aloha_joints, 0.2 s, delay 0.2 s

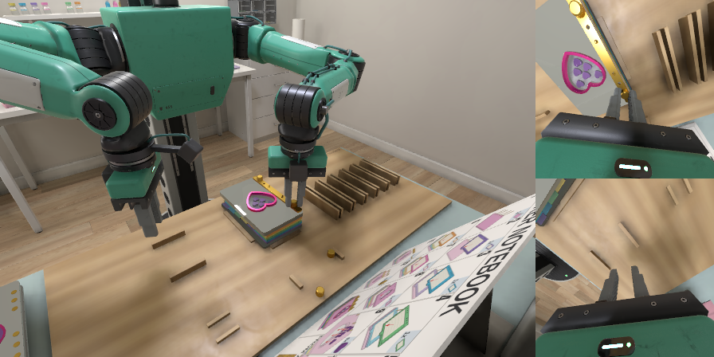R joints 115 49 -122 103 -77 74 -10, 585 -285 119, 1 0 -100, 85 -52 1, 24. L joints 82 13 -83 78 81 -94 28, 641 -9 74, 0 0 -100, 60 80 0, 13. Torso joints 556. Base. Camera 996 -348 449, -67 50 -55, 60 80 0
[1.431, 0.222, -1.442, 1.367, 1.416, -1.633, 0.491, 0.12, 2.007, 0.847, -2.121, 1.802, -1.345, 1.300, -0.174, 0.21, 0.556, 0.000, 0.000, 0.000]

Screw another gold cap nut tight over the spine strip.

[1.460, 0.225, -1.483, 1.369, 1.452, -1.609, -0.390, 0.00, 2.008, 0.847, -2.121, 1.803, -1.345, 1.300, -0.174, 0.21, 0.555, 0.000, 0.000, 0.000]
